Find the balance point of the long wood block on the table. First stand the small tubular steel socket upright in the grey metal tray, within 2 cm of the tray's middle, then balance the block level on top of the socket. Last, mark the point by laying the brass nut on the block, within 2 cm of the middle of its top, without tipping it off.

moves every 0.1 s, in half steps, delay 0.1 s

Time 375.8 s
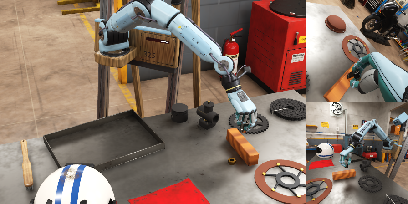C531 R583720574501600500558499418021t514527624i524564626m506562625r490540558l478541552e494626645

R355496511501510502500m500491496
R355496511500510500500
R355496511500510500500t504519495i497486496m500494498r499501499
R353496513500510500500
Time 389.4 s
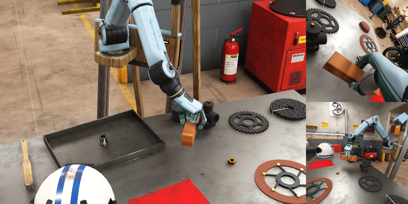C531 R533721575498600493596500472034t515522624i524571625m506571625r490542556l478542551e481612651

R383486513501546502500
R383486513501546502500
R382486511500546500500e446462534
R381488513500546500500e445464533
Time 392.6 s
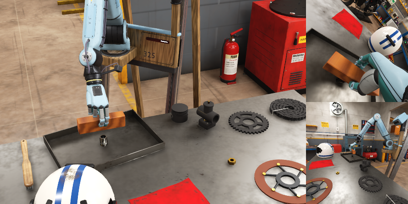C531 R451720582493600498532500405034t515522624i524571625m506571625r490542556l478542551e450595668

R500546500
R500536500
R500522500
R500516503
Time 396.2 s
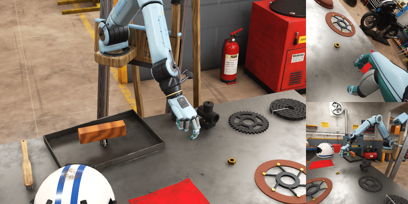C531 R533721562498600499564501423056t515512624i524582626m506583625r490541566l479540559e491612656

R630512472499484498500
R630516472499484498500
R629518473500486497500
R618522476500488497500
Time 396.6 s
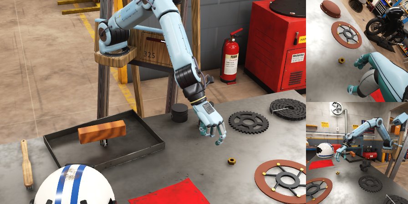C531 R555723557499600500571501429056t515512624i524582626m506583625r490541566l479540559e505623653

R601526479499490498500
R571526485499494498500
R543524491e515542487
R520514498
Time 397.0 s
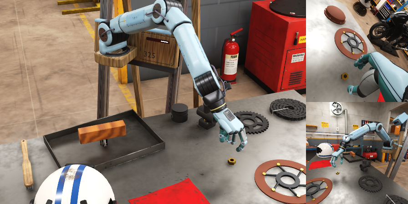C531 R571728554499600500575501433056t515512624i524582626m506583625r490541566l479540559e515637650

hold
hold
hold
hold
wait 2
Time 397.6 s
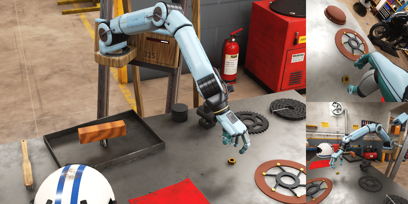C531 R573729553500600500575500433056t515512624i524582626m506583625r490541566l479540559e515640649

R494496502
hold
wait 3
Rt500498500i499503500m500497499
Rt500492501i497510501m499481492
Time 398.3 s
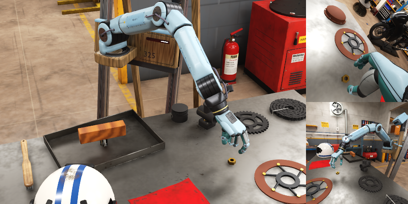C531 R573729553500600500575500433056t515512624i524582626m506583625r490541566l479540559e515640649

Rt500484500i495517500m499466473
Rt500480499i494518499m500468460
Rt500484498i494513497m501480460
Rm501493478
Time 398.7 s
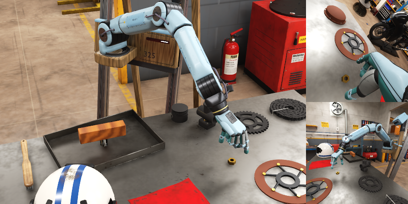C531 R573729553500600500575500433066t515494625i518601625m506547592r490541566l479540559e515640649

hold
Rm500499496
hold
hold
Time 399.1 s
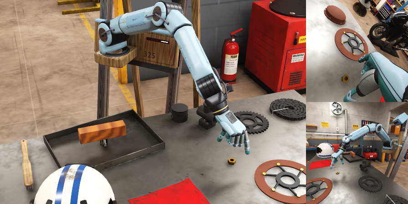C531 R573729553500600500575500433071t515488623i516605624m506543576r490541566l479540559e515640649

hold
Rm500500499
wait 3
R500508503t500502501i499492502
R500522503t500505501i499488502
R501546502t500508501i500486501
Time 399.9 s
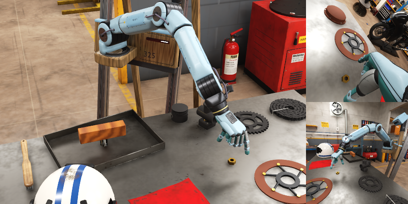C531 R573730553500600500575500433071t515488623i515604624m506543574r490541566l479540559e515640649

R500562500t500511501i500488500
R501566502t500512501i500490500
R498556501i500490500
R498542501t500505498i500489500
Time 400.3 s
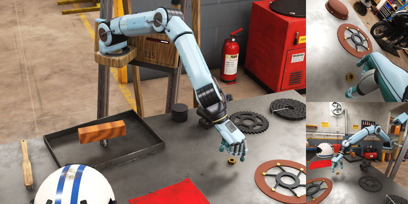C531 R573740553500600500575500433048t515502626i515586625m506543574r490541566l479540559e515645647

R498530501t500505499i500494500
R500516503t500508500i500495500
Rt500510500i500497500
Rt500511500
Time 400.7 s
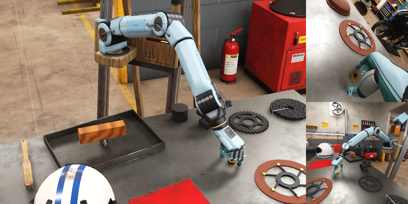C531 R573745553500600500575500433038t515508624i515578625m506543574r490541566l479540559e516648645

Rt500506500i501492499m500500499
Rt500499500i500499500m500501500
Rt500499500
Rt500503500i500499500m500500501
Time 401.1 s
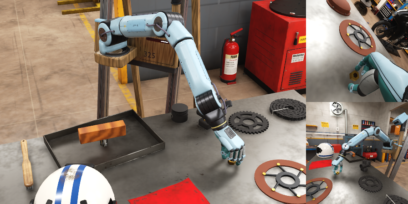C531 R573746553500600500575500433028t515516625i516573625m506544574r490541566l479540559e516648645

Rt501515498i501487498m500500498r500500499l500500498
R500498503t500501500i500501500m500500501r500500501l500499500
Rt499499500m500500501
Rt499495501i499508501l500500501
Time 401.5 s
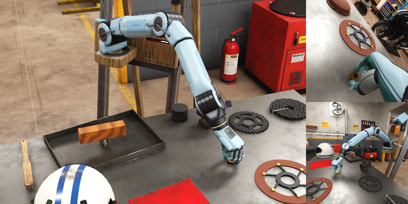C531 R573746553500600500575500433019t516522624i516569625m506544573r490541565l479539559e516648645

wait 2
Rt500504500i499497500
Rt500507500i500495500
Ri500495500
Rt500506500i500494500
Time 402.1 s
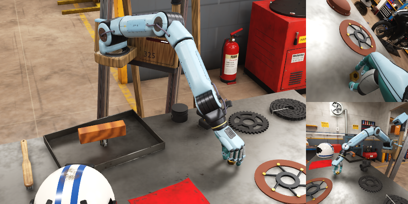C531 R573746553500600500575500433021t515522625i515573626m506543575r490541566l478539559e516648645

Rt500505500i500495500
Rt500505500i500495500
Rt500505500i500494500
Rt500503499i500496499
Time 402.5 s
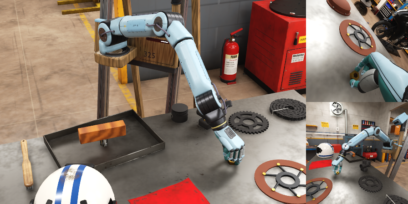C531 R573746553500600500575500433012t515528625i515567626m506543575r490541566l478539559e516648645

Rt501509497i501490497m500500498r500500498l501500499
Rt501515495i502485495m500500497r500500497l501500497
R500490503t502518494i503483494
R500476503m500500497r500500497
R491452504500502500500m500500497r500500497l501500498
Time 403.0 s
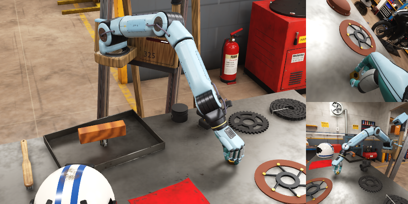C531 R573746553500600500575500433010t515529624i515565625m506544572r490541564l479539557e516648645

R473428507500504500500m500500497l501501498e483444517
R446416514500506500500m500500497r500500497l500501498e466418522
R416420521500508500500m500500497l500500498
R394436528500510500500
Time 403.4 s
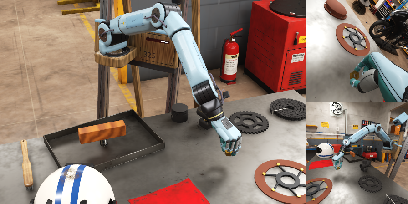C531 R568734554500600500573500432010t515530624i516565625m506544568r490541561l479540555e513640648

R380450533500512500500i502483495m500500497r500501497l500501498
R372462531500514500500
R371468534501516502500m500500497l500501498e422420519
R369472534501516502500e420426519
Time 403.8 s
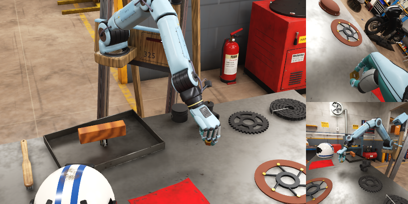C531 R548726559500600500568499426010t515530624i516565625m506544565r490541558l478541552e502624652

R370474535501518502500m500501498r500501498l500501499e418432520
R369476534500518500500e419438522
R369476534500518500500e419444524
R369476534500518500500e420448526
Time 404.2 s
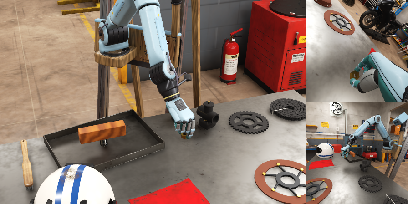C531 R526722564500600500560500420010t515530624i516565625m506545563r490542556l478542551e488612655

R371476534501518502500e421452528
R371476534501518502500e424456528
R371476534501518502500e426460531
R370476535500516500500e430462533
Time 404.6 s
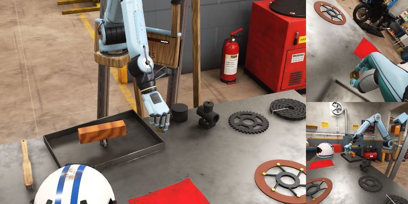C531 R504719569500600500551500414010t515530624i516565625m506545563r490542556l478542551e474603659

R370478535500516500500e434466535
R370478535500516500500e440470536
R369478534500516500500e444472536
R370480535500516500500e449476535
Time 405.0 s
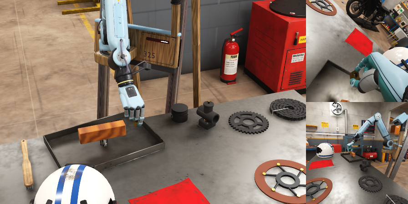C531 R482715574500600500542500409010t515530624i516565625m506545563r490542556l478542551e462597665

R370482535500514500500e451480531
R377488532501512502500e454484526
R388496529501510502500e459490518
R410504523
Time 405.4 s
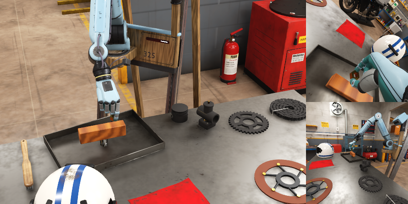C531 R463713579500600499535499406010t515530624i516565625m506545563r490542556l478542551e453593670

R440512516502504499500
R467512509
hold
hold
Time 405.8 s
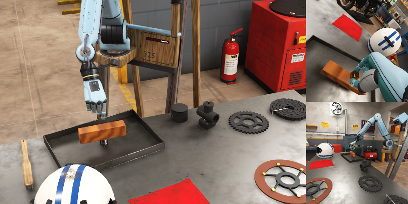C531 R450714582500600500532500405010t515530624i516565625m506545563r490542556l478542551e448593671

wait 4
R503500500
hold
hold
hold
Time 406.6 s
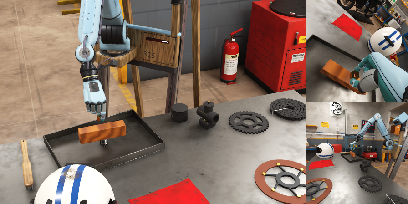C531 R450715582500600501532500405010t515530624i516565625m506545563r490542556l478542551e448593670

R502512503
R502526503
R501536504
R500534503
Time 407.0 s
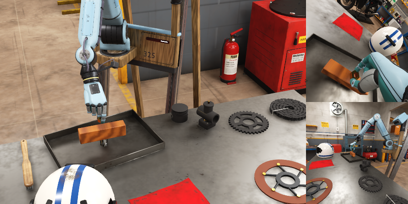C531 R451718582500600500532500405010t515530624i516565625m506545563r490542556l478542551e447594669

R501528502
R501518502
hold
hold
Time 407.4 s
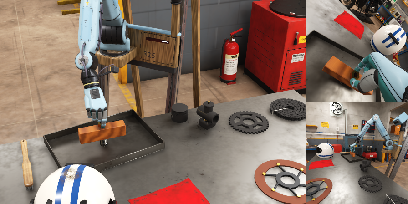C531 R451722582500600501532500405010t515530624i516565625m506545563r490542556l478542551e446596666

R500500500
hold
hold
hold
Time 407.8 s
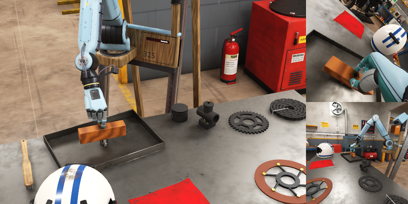C531 R451723582500600501532500405010t515530624i516565625m506545563r490542556l478542551e446597665

R500496503t501508498i501491498
Rt500501500i500499500
Rt500499500i500501500
R501496502
Rt500499500i500501500
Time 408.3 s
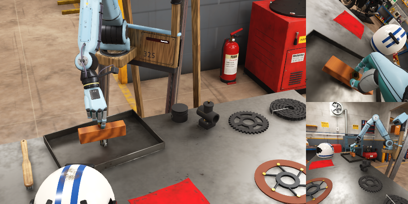C531 R450723582500600500532500405012t515529624i515567626m506545563r490542556l478542551e446597665

R501496502
R501486502t500495500i500505500m500500501r500500501
R500474503t500491500i500508500m500499505r500498503l500500503
R499448506t500488500i500511500m500499506r500498506l501498505
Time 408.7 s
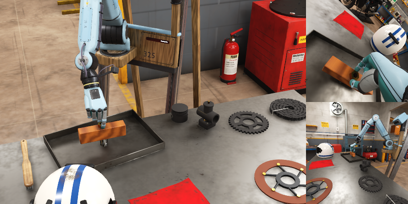C531 R450722582500600501532500405015t515527624i515569626m506545563r490542556l478542551e446596666

R498426511t500488500i500511500m500500506r500499504l500499503
R494408526t500489500i500509500m500500506r500500503l501498505
R489404543m500500505r500500502
R483416555m500500504
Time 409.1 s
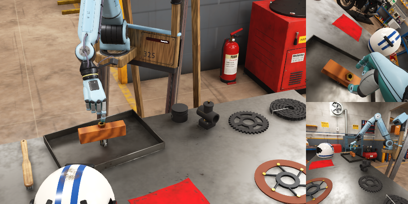C531 R450712583500600500532500405035t515513624i515582626m506544570r490540561l478540555e448592673

R483432555m500500502r500500502l500500502
R486456545r500500502
R491470531r500500502l500500501
Rr500500502
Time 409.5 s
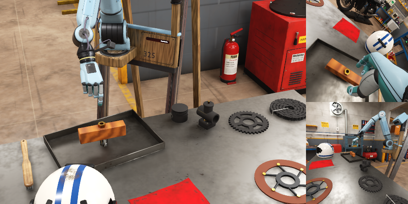C531 R447699592500600500532500405040t515509624i515584626m506544574r490540564l479539559e450585687

R499492508
hold
hold
hold
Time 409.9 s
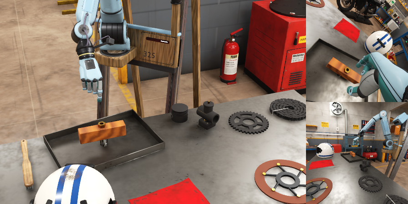C531 R447698594500600500532500405040t515509624i515584626m506544574r490540566l479539559e451585689

hold
hold
hold
hold
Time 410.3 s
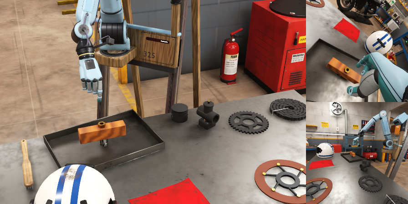C531 R447698594500600500532500405040t515509624i515584626m506544574r490540566l479539559e451585689

hold
hold
hold
hold
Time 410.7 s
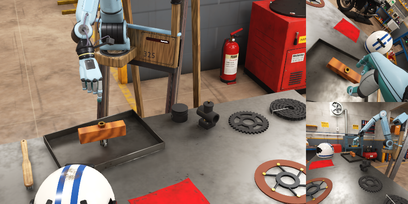C531 R447698594500600500532500405040t515509624i515584626m506544574r490540566l479539559e451585689

done
